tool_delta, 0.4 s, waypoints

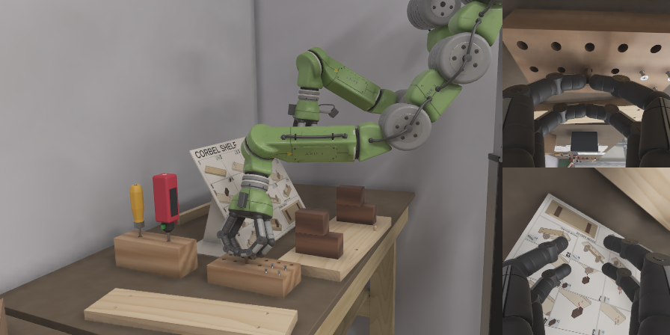R 138 200 1350, -14 99 -1, 9 0 -100, 39, tips 18 -28 147, 18 27 147, -18 27 147, -18 -27 147. L -32 364 950, -20 91 -37, 88 0 -48, 2, tips 18 10 130, 18 -8 131, -18 -6 130, -18 6 130. Base. Camera 420, -1 17 98, 100 4 0

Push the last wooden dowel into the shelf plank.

R500500500500500500501t500500500i500500500m500500500r500500500 L500500500501500500502t500501500i500499500m500499500r500501500 B500500500
